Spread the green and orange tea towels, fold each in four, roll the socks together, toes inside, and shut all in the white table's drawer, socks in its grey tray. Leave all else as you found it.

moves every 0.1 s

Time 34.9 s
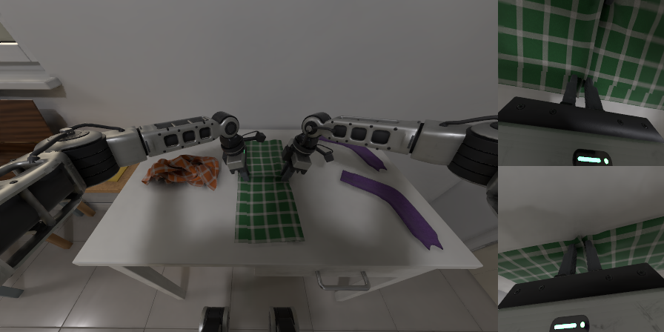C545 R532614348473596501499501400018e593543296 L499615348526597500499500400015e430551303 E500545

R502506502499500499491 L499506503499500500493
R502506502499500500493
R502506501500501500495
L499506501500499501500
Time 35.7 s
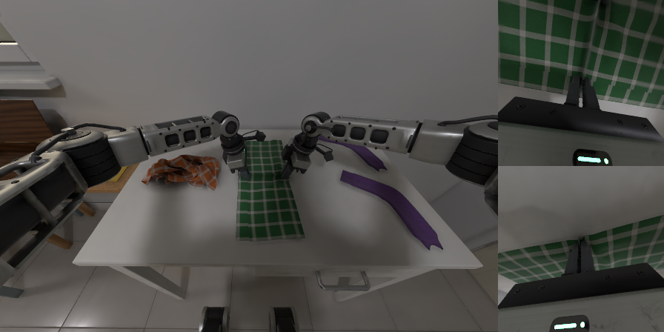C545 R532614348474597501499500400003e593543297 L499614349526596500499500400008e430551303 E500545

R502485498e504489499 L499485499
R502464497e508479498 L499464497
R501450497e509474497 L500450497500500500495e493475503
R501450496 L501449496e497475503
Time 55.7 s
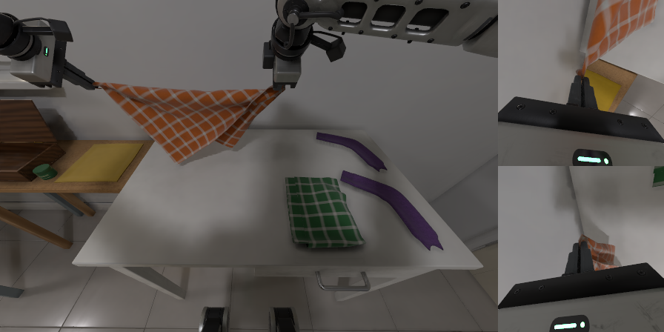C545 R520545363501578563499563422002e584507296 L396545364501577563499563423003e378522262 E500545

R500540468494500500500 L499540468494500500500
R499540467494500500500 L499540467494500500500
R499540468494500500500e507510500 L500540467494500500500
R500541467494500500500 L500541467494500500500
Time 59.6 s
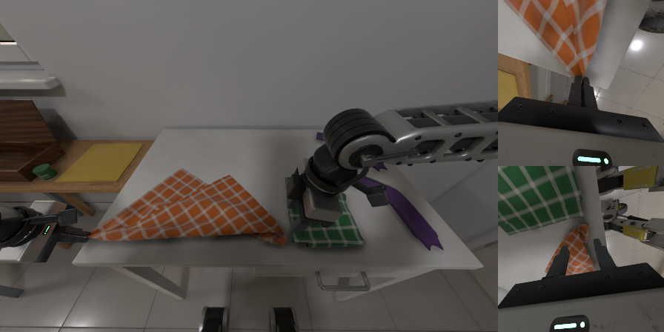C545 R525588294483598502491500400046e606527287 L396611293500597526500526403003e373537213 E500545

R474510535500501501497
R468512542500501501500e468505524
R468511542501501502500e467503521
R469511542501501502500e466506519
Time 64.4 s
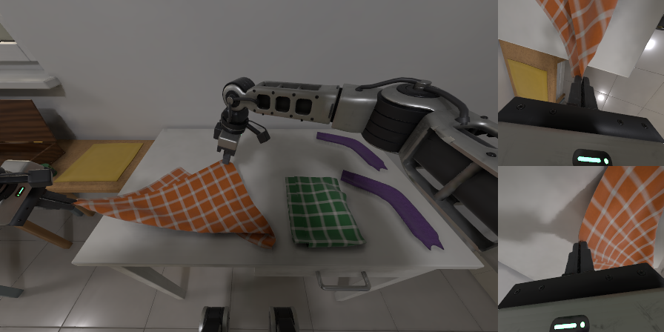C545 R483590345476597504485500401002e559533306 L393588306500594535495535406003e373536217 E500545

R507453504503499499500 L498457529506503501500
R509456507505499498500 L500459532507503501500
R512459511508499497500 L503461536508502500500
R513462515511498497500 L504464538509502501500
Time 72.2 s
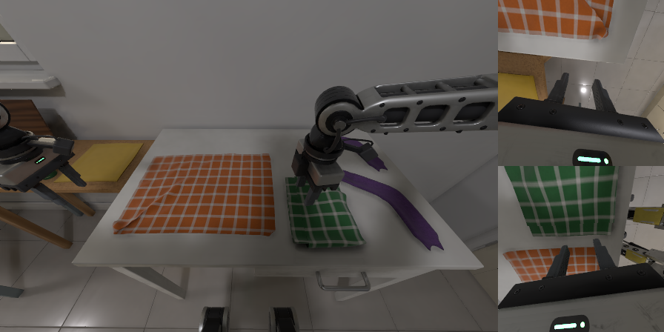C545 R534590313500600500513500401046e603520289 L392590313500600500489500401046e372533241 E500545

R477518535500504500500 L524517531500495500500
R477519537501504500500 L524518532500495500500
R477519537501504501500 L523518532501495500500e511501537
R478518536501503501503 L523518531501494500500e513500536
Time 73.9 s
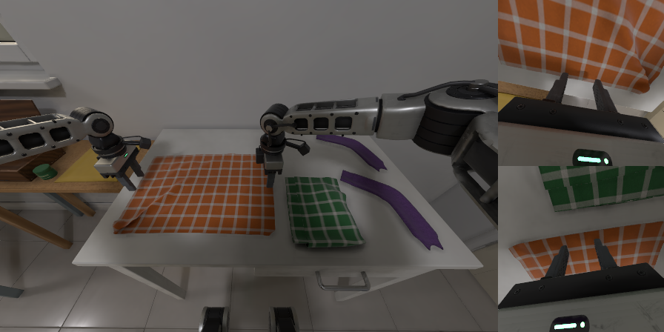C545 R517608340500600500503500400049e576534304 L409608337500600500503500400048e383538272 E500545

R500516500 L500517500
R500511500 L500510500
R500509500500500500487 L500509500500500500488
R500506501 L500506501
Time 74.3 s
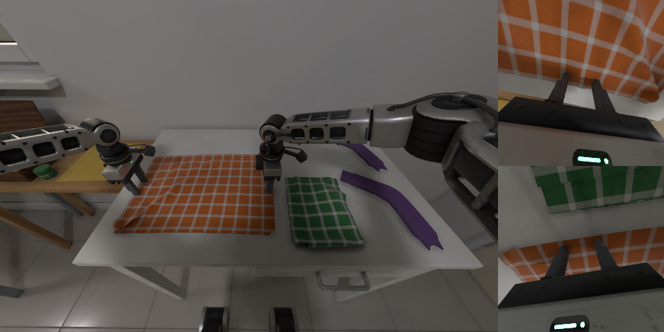C545 R517615340500600500503500400049e575537304 L410615337500600500503500400037e383540273 E500545

R500506502500500500490 L499506502500500500490
R500506503500500500490 L499506503500500500490
R500506504500500500490 L499506503499500500490
R500506504500500500490 L500506504500500500490
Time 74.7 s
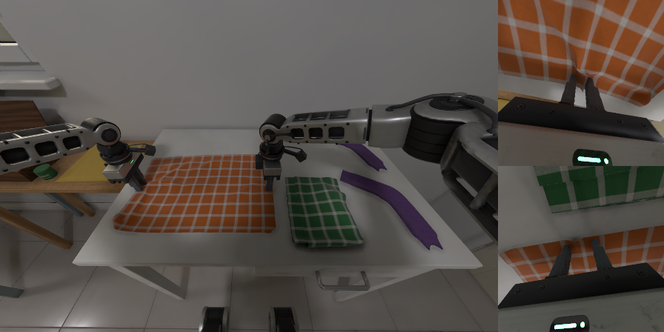C545 R517615341500600500503500400039e574537305 L409615338500600500503500400017e384540274 E500545

R500506504500500500490 L500506503500500500491
R500506503500500500490 L499506503500500500491
R500506503500500500490 L499506503
R501506502500500500490
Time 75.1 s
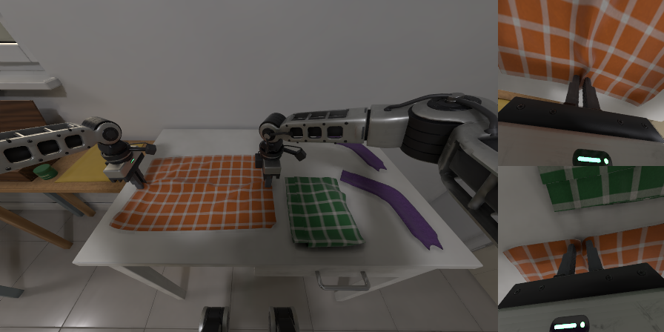C545 R517615342500600500503500400020e574537305 L409615339500600501503501400008e384540275 E500545

R501506502500500500490
R501506501500500500492
R501506500500500500494
hold
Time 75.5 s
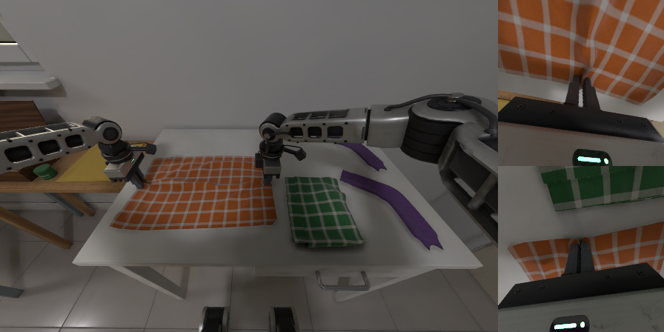C545 R517615342499600500503500400004e574537305 L409615339500600501503501400008e384540275 E500545

hold
hold
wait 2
R501486501 L499486501
R501465501 L499465501e495485494
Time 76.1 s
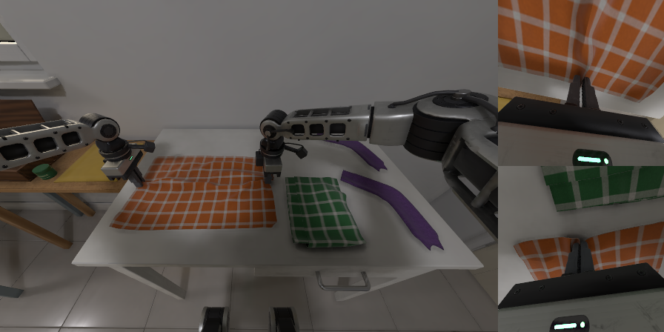C545 R517611342500600500503500400003e575536304 L409611339500600500503500400006e384539273 E500545

R500451501502501500500 L500451502502500500495e494480493
R500450500503501500500e506470497 L500450502503501500500
R501451503505501499500 L499451506505501500500
R501451504507501500500 L499451509508501500500
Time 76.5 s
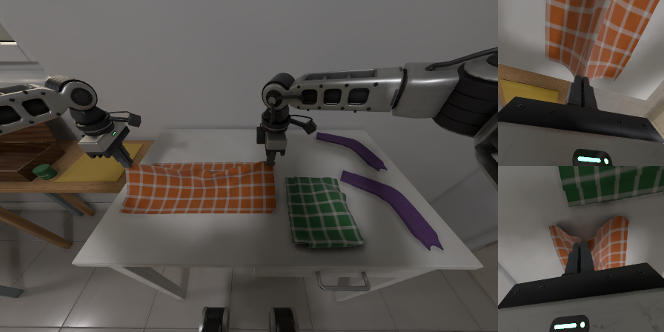C545 R517592343500600505502505400003e578524303 L409592340500600505502505400002e382532271 E500545

R502452504509501500500 L499452509509501500500
R502452505511501500500 L499452510510502500500
R502452506511502500500 L499452511511502500500
R502457502510502500500 L499458508511501500500
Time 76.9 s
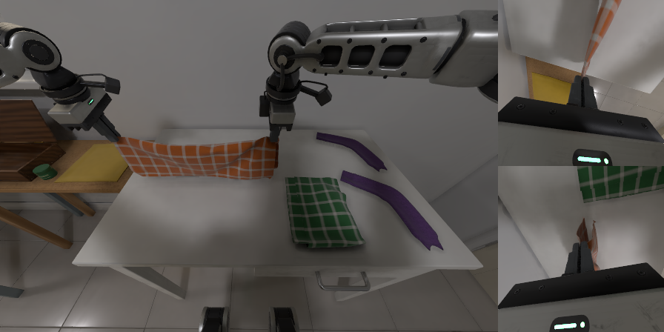C545 R518568345500598522499522402003e582513299 L409568345500597522500522403002e381527268 E500545

R501486487506501500500 L499487491507501500500
R499518472 L499518473
R499535465501500500500e509507498 L499534465
R500537465e507507499 L500536465500500500500
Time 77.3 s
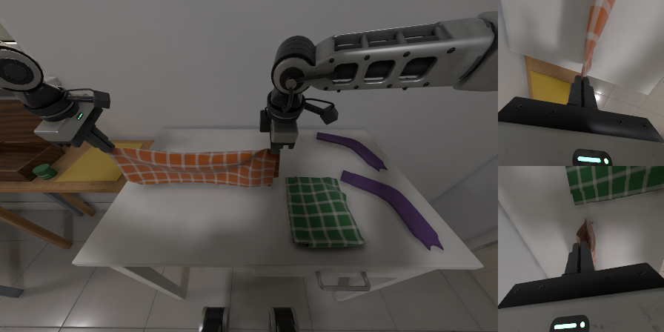C545 R518573335500596526499526404003e586512297 L408573336500596527499527404002e376529257 E500545

R500537467501500500500 L500538467501500500500
R500539469502500500500 L500539469503500500500
R500540470503500500500 L499540470503500500500
R500540470503500500500 L500539470503500500500
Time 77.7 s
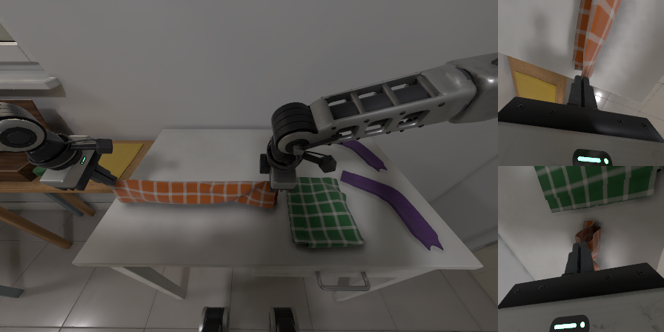C545 R518590321500595530499530405003e587517298 L408590322500595530499530405002e372534244 E500545

R499537469502500500500 L500537469502500500500
R499533467 L500533468
R500528466499500500500 L499528466499500499500
R500524464497500500500e490514506 L499523464497500499500e500500473
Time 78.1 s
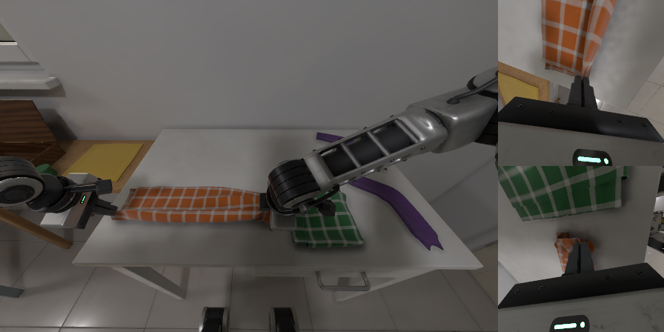C545 R518606305500595531499531405003e584526301 L408606306501595530499530405002e371534232 E500545

R499520462496500500500 L499520462496500500500e501501474
R500517464496500500529 L500517464496500500530
R502510476497500500500 L499511475497500500500
R504501490498500500527 L496501490498500500531
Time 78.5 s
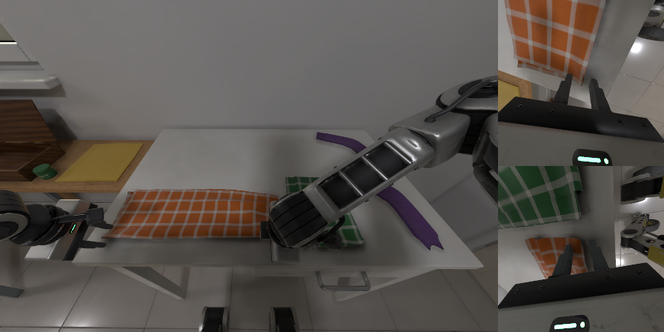C545 R518611293500597526499526403041e580531303 L408611294501596526499526404041e372534222 E500545

R512485496496500500500 L487485496496500500500
R521470497493500500505 L478470497493500500504
R526464500492500500500 L475464500492500501500
R527465505492499500500 L473465505491500500500
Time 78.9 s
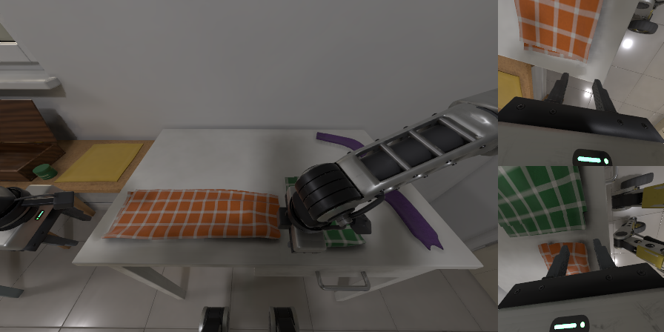C545 R527599292500599517499517401046e592523297 L398599293500599517499517401045e372533218 E500545

R528468511491499500500 L471468512491500500500
R529471515490500500500 L471471517491500500500
R530472517490500499500 L471472518491500500500
R528474517492500499500 L473474517491500501500
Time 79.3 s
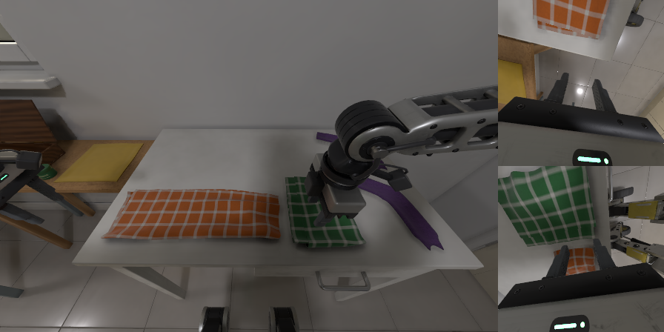C545 R540586299500600503499503400046e608517283 L386586300501600503499503400045e371533226 E500545

R517483510495500500500 L484484511
Re502496496 L495495504
L499500500500500500500
hold
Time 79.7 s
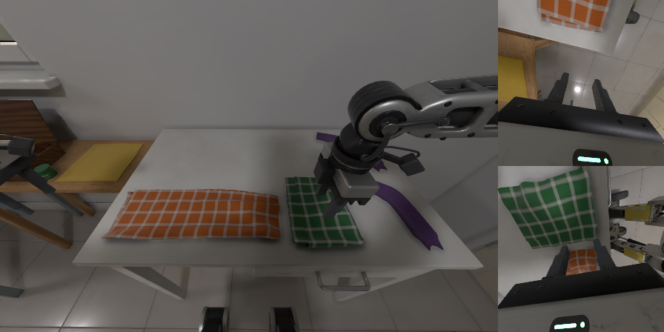C545 R543583300500600500499500400046e611516280 L383583302501600500499500400045e371533231 E500545

hold
R485503500502513500500 L515502509498487501500
R470505500504526500500 L530504517496474501500
R464506501505530501500 L536506522495469501500
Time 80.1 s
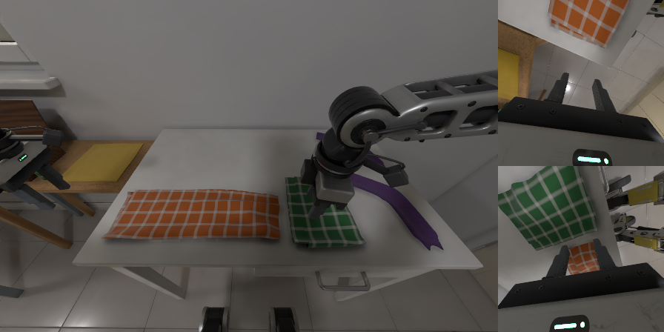C545 R535585300500600504475504403046e606515285 L391585307500600496524496403045e371533237 E500545

R464505500505531502500 L535506521495469501500
R465505499505531503500e463492522 L535505520495469502500e508498540
R464505499506531503500 L536505520495469503500
R465505499505531504500 L536505521495469503500
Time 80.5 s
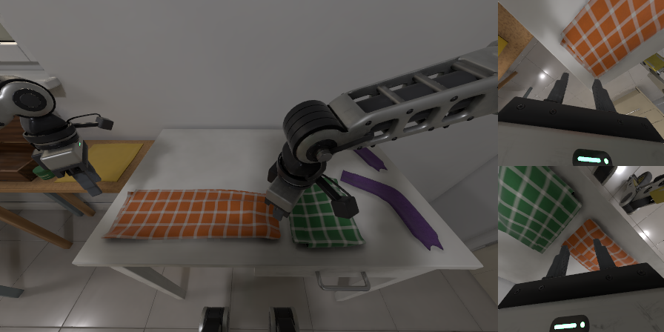C545 R521587300500599511439509421046e590512295 L405587315500599490560492421045e375533255 E500545

R465505499505531505500 L535506520495469503500
R465505499505530505500 L535505520495469504500
R464505499505530505503 L536505520495469505503
R462506500505530506500 L539506520495470506500e525500539
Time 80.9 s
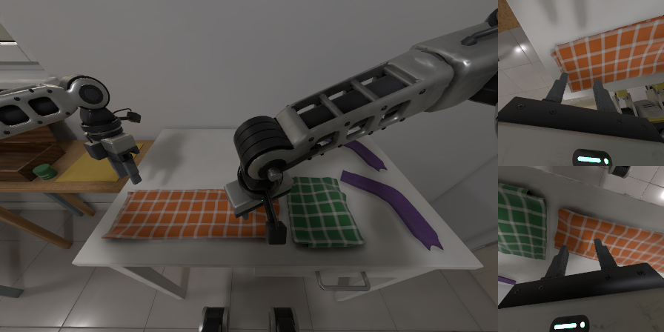C545 R506589300500598518410508457049e573512302 L420589323500598482590492457048e383534272 E500545

R459508500505529507500 L541508519495471506500e527499537
R455511499505525506500e449506505 L544511517496474506500
R452514499504521505500e447509502 L548514514497479505500
R451517500502513504500e449514499 L549518508498487503500
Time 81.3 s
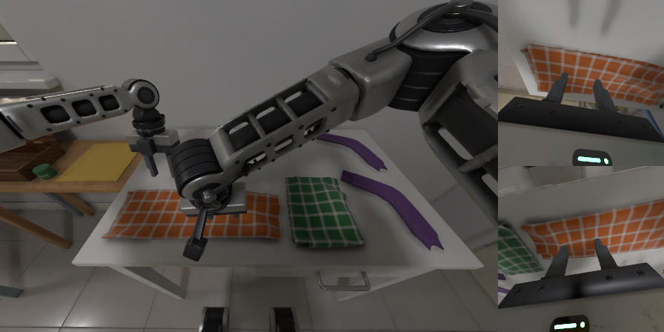C545 R484594299501597525400502497049e551515304 L443594331500597474600499496048e396534288 E500545

R452519500501507503500 L549520504499493501500
R452521500 L549521501
R455520501 L545520500
R472513501 L528513500
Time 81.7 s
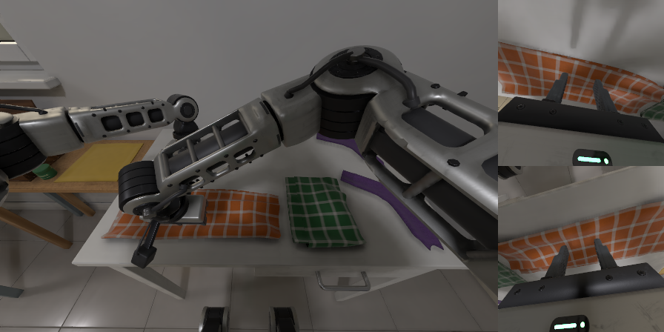C545 R464603299500597525400500501049e531523301 L462603331500596474600500500048e409539296 E500545

R490504500
hold
R501500501
hold
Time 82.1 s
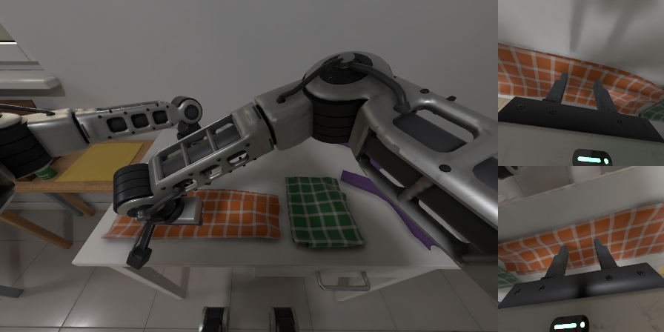C545 R463603300500597526400500500049e529525300 L463603332500597474600500500048e410540297 E500545

hold
hold
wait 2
R500515501
R500528501e498521501
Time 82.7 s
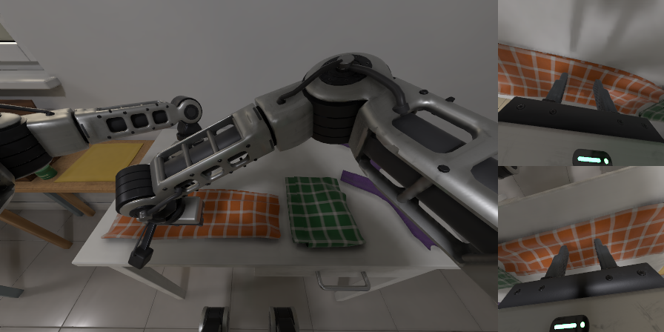C545 R463606300500597526400500500049e529526301 L463603332500597474600500500048e410540297 E500545

R500527500e498525501
R500518500e499518501
R500512500e500515500
R500509500500500500490e501513500
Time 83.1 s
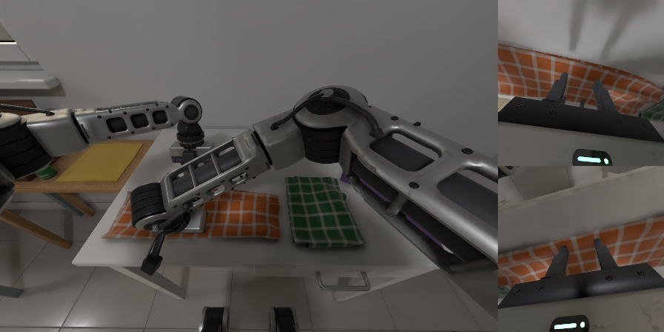C545 R463614300500597526400500500049e528534301 L463603332500597474600500500048e410540297 E500545

R502506500500500500490e503509501
R503506500500500500490e503505501 L500501500
R504506500500500500490e503503501
R504506500499500500490
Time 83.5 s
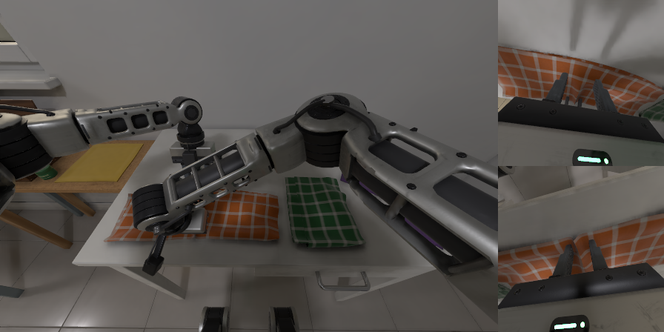C545 R464615300500596526400500500030e529536301 L463604332500597474600500500048e410540297 E500545

R504506500499500500490
R504506500500500499490
R504506500500500499490
R504506500500500500491
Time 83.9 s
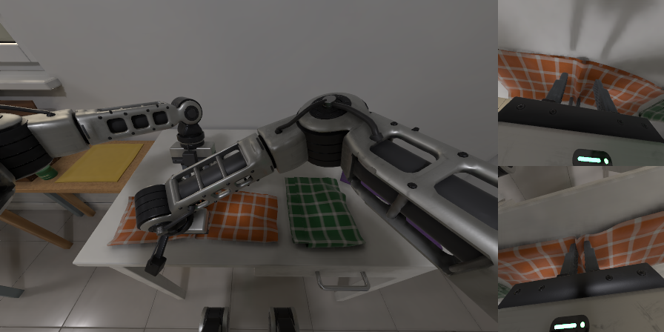C545 R465615300500596526400500500013e530536302 L463604332500597474600500500048e410541297 E500545

R504506500499500500494
R503506500499500499495
R502502498
R501499496 L500502501
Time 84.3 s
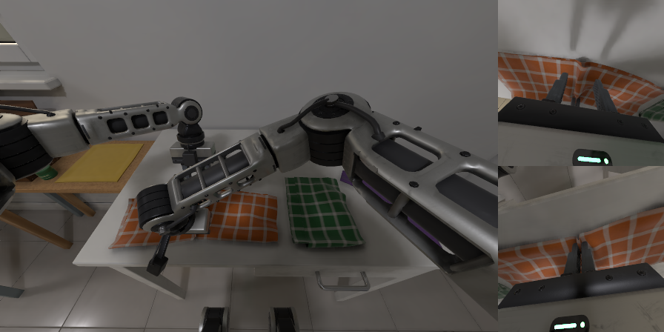C545 R465615300500597526400500500005e531536302 L463604332500597474600500500048e410541297 E500545

R501497494 L500505501
R500497491 L500509500
R500498490500500500490 L500511499
R500499491 L500511500
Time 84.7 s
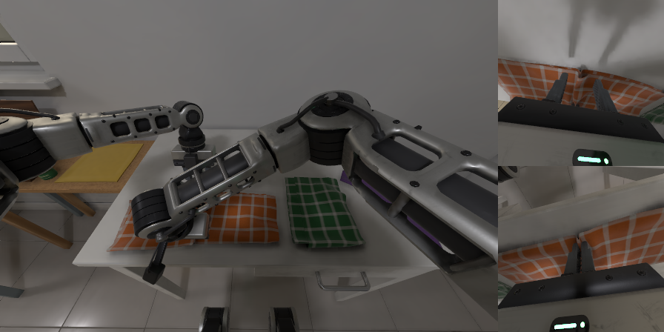C545 R466614296500597526400500500004e530535302 L463607332500597474600500500048e411542297 E500545

R500500495 L500507500
L500502500
hold
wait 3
R499500499
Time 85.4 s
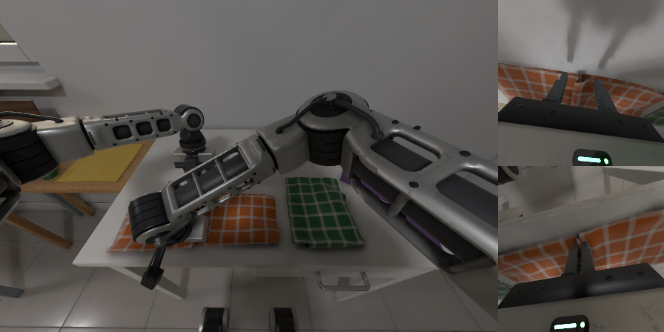C545 R466614295500597526400500500004e530535301 L463609332500597474600500500048e411543297 E500545

hold
hold
hold
hold
L499511491
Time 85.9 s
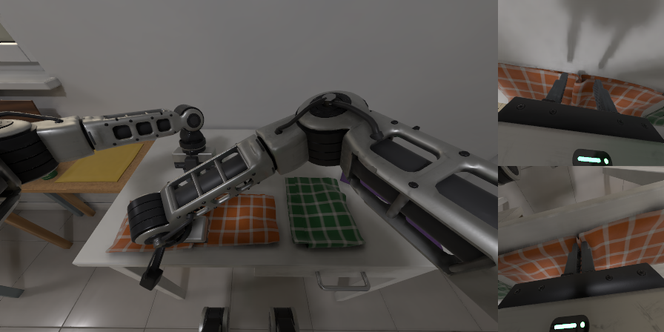C545 R465614295500597526400500500004e530535301 L463609332500597474600500500048e411543297 E500545

L497520483
L497519487
L499512496500500500487
L501507499
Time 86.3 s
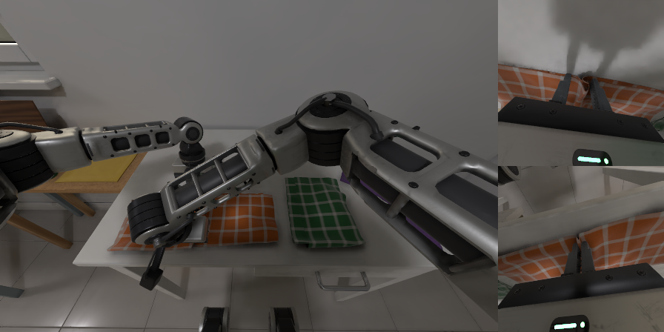C545 R465614295500597526400500500004e530536301 L462615327500597474600499500036e409546295 E500545

L502506499500500501490
L503506499500500501490
L502506499500500500490
L503506499499500500490
